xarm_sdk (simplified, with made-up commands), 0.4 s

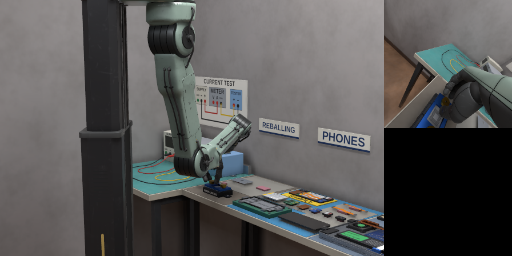R 205 454 51, -2 1 -100, -70 72 2, 28, tips 19 32 149, 31 80 150, 8 80 150, -14 49 80. Base. Camera 185 -1596 578, -3 99 -16, 100 3 -1
arm.set_servo_cartesian([204.6, 453.9, 50.8, 178.6, -0.3, -135.8])
arm.set_gripper_position(210)
arm.move_thumb(19.2, 32.2, 149.1)
arm.move_index(30.8, 79.8, 149.7)
arm.move_middle(7.9, 79.8, 149.8)
arm.move_ring(-13.6, 48.5, 79.6)
base.move(0.0, 0.0, 0.0)

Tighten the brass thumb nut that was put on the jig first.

arm.set_servo_cartesian([205.6, 453.1, 49.8, 178.6, -0.4, -135.9])
arm.set_gripper_position(134)
arm.move_thumb(19.3, 38.6, 149.0)
arm.move_index(30.8, 75.9, 149.7)
arm.move_middle(7.9, 74.6, 149.8)
arm.move_ring(-13.7, 49.1, 79.2)
